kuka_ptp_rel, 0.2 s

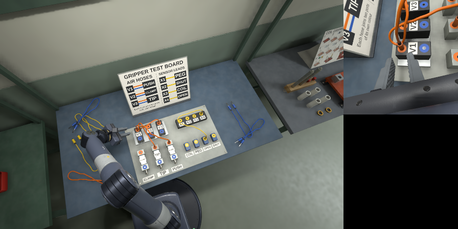R joints -25 41 74 -45 79 114, 559 67 137, 18 -68 -71, -96 -27 1, 25. Torso joints 438. Base. Camera 210 -50 1086, 35 -16 -92, -34 -94 3

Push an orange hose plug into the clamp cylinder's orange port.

PTP_REL {A1 -2.41, A2 -1.03, A3 -2.46, A4 1.06, A5 4.05, A6 -0.83}
